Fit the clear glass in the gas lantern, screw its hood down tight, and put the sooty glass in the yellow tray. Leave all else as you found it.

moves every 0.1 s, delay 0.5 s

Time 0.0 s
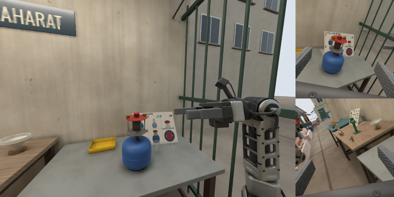C506 R524515315400507503504518598110e584583307 L437500269534507594594495467110e383555195 E460506

hold
B502500497
B508500489
B516500478
B524499466
R500500501 B531499455
B537498446
L500500501 B542498439
R500501500 B547497432
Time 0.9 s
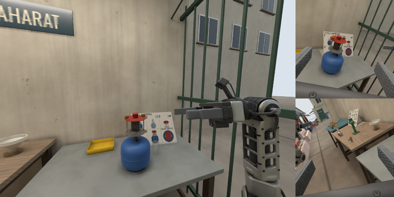C506 R524515315400507503504518598110e583583307 L437500269533507594594495467110e384555194 E460506

R501501500 B551496426
B553496423
L501500501 B554496421
B554496421
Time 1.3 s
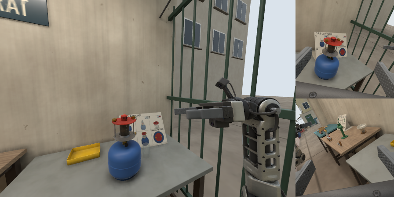C506 R524515315400507503504518598110e584583307 L437500269534507594594495467110e383555195 E460506

B553496422
B551496425
B548497430
B544498436
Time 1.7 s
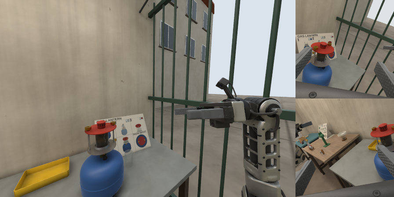C506 R524515314400507503504518598110e583583307 L437500269534507594594495467110e386555189 E460506

L500500500 B539498444
B532498453
R500500500 B525499463
L500500498 B518500473
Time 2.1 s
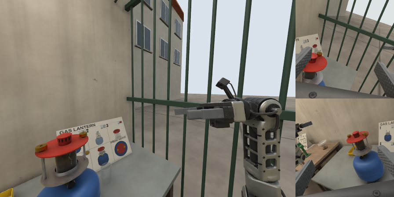C506 R524515314400507503504518598110e583583307 L437500269534507594594495467110e385555190 E460506

R499499499 B511500485
hold
hold
hold
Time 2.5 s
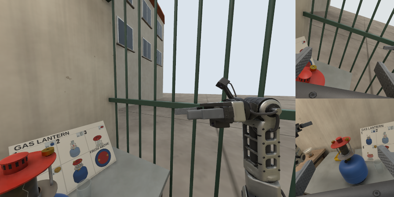C506 R524515314400507503504518598110e584583307 L437500269534507594594495467110e383555195 E460506

hold
hold
R500499500 L500499500
R500495500e500495500 L500495500e500495500
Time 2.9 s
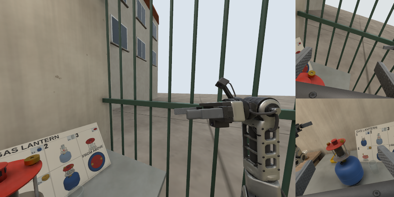C506 R524515314400507503504518598110e584583307 L437500269534507594594495467110e383555195 E460506

R500489500e500489500 L500489500e500489500
R500483500e500483500 L500483500e500483500
R500478500e501478501 L500478500e500478501
R500475500e502475502 L500475500e500475502
R500477500e501477501 L500477500e500477502
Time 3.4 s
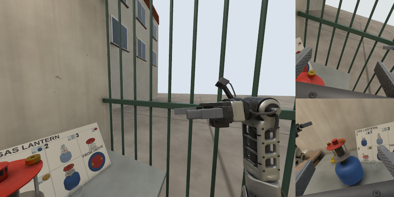C506 R524515314400507503504518598110e584583307 L437500269533507594594495467110e383555195 E460506

R500479500e500479500 L500479500e500480500
R500478500e500478500 L500478500e500479500
R500478500e500478500 L500478500e500478500
R500479500e500479500 L500479500e500479500
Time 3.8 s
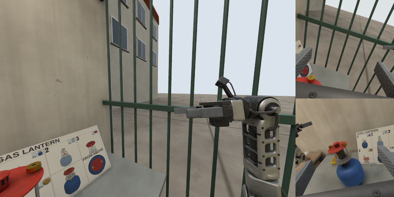C506 R524514314400507503504518598110e584580308 L437499269534507594594495467110e383553196 E460506

R500481500e500481499 L500481500e500481499
R500479500e500479500 L500479500e500479500
R500479500e500479500 L500479500e500479500
R500479500e500479500 L500479500e500479500
